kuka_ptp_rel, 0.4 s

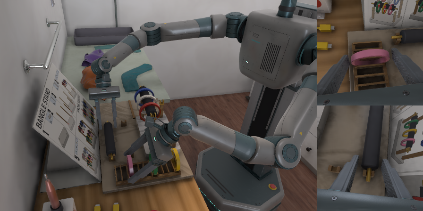R joints 83 32 -96 57 -58 55 -60, 813 -178 41, 18 57 -80, 95 -31 0, 51. L joints 54 17 -40 79 -139 74 22, 838 86 60, 55 -33 -77, -31 -93 18, 93. Torso joints 656. Base. Camera 1072 590 682, -46 -69 -56, -85 53 4

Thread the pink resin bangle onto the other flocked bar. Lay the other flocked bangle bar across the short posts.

R: PTP_REL {A1 0.02, A2 -0.05, A3 0.07, A4 -0.17, A5 0.09, A6 0.21, A7 -0.11}
R: GRIP(0.0)
L: PTP_REL {A1 0.06, A2 0.00, A3 -0.05, A4 0.11, A5 -0.02, A6 0.17, A7 0.09}
L: GRIP(69.3)
